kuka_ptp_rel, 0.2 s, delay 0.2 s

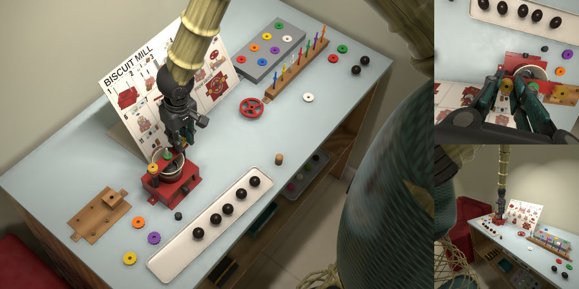R joints 128 -4 20 110 -39 -22 65, 673 -21 958, 0 0 -100, 22 97 0, 25. Torso joints 793. Base. Camera 146 552 2062, 33 -46 -83, -81 -58 0

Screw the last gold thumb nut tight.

PTP_REL {A1 -1.65, A2 3.52, A3 3.44, A4 0.13, A5 -8.87, A6 -3.83, A7 -16.36}
GRIP(33.7)
